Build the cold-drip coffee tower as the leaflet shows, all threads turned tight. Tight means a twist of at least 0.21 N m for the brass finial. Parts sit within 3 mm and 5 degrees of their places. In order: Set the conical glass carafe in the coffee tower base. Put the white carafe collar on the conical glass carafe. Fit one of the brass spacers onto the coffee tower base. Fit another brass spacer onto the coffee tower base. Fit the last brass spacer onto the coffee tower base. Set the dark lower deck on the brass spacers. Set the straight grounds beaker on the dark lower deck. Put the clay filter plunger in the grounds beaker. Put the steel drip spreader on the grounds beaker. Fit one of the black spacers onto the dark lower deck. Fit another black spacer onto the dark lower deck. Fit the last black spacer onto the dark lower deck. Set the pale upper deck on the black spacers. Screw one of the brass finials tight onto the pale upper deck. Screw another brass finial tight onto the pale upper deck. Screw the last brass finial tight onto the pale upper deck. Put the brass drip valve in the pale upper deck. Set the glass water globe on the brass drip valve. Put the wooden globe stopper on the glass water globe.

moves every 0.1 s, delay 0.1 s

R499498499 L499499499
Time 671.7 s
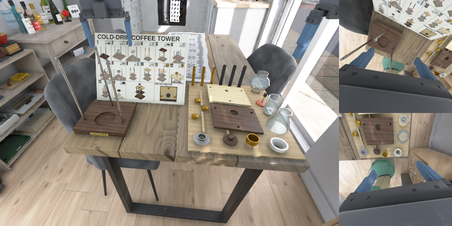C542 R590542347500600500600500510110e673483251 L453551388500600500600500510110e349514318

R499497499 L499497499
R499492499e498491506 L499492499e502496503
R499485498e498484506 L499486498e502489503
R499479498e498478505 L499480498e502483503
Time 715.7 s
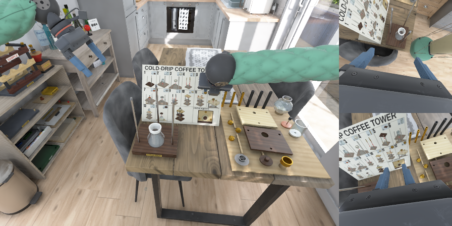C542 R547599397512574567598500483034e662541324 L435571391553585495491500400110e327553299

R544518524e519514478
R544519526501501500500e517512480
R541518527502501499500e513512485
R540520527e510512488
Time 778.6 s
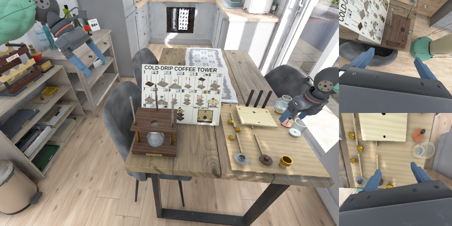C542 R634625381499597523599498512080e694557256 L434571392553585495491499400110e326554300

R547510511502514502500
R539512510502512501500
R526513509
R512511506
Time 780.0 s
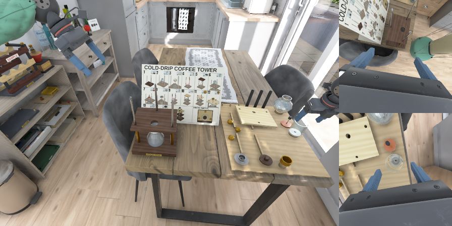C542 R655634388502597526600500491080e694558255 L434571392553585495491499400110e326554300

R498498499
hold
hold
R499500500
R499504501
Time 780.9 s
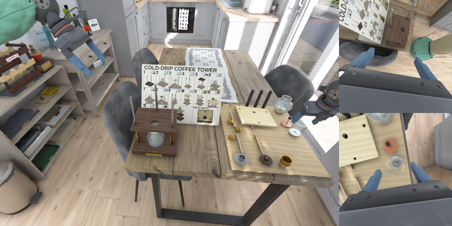C542 R655639390502597525600500491080e693558257 L434571392553585495491499400110e326554300

R499511503e497499514
R499507501e499499512
Re499500509
hold
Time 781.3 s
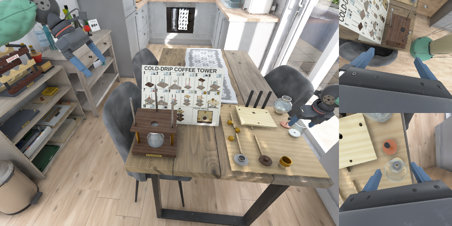C542 R655645391502597526600500491080e693559260 L434572392553585495491499400110e326554300

hold
R500498499500500499472
hold
hold
hold
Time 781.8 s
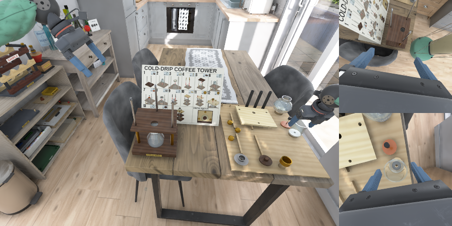C542 R655645391503597526600500491068e693559260 L434572392553585495491499400110e326554300

hold
hold
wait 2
R499490499
R498482499
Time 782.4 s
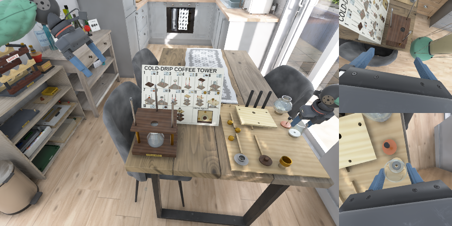C542 R655645391503597526600500491058e693559260 L434572392553585495491499400110e326554300

R492476499
R485476500
R475477501
R465479501
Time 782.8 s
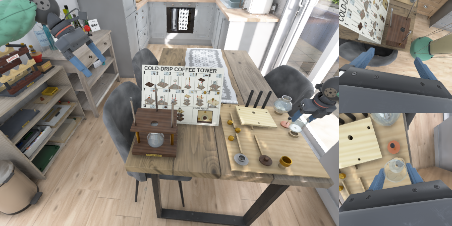C542 R649635391503597526600500491058e693558261 L434571392553585495491500400110e326554300

R455480502
R449481502
R445481502
R446481502
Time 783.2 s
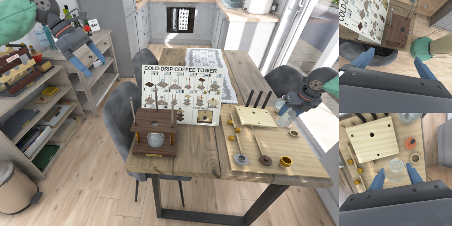C542 R631628392503597526600499491058e692558267 L434572392553585494491499400110e326554300

R447482502
R447482502
R445482502
R446482501
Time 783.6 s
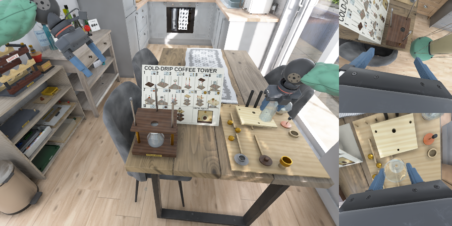C542 R605620394503597526600499491058e687558284 L435572391553585495491499400110e326554300

R445482501
R447482501
R444481501e476471546 Le502502505
R444482501e474467547
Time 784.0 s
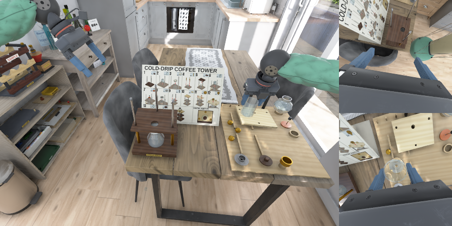C542 R585614394503597525600499491058e681559296 L435572391553585495491499400110e326554300

R441480500e470473549
R442481500e468486548
R446482500500499501500e467492544
R447482499e465492543
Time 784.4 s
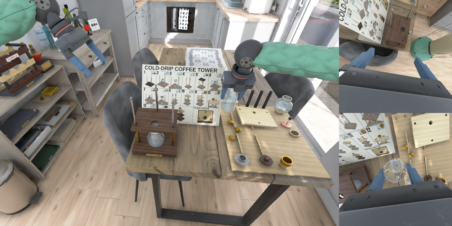C542 R562607395503597525600499491058e671547314 L435571391553585494491499400110e327554300

R445482497e463491543
R445483496e460490542
R447484496e460492539
R446483496e457491538
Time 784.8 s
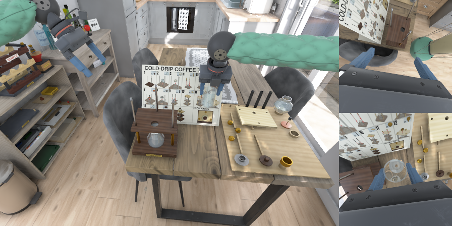C542 R539601394502597526600500492058e657543330 L435572391553585495491499400110e327554299

R445484494e454490537
R446487492e455492534
R446491489e452496533
R446496486e451497531
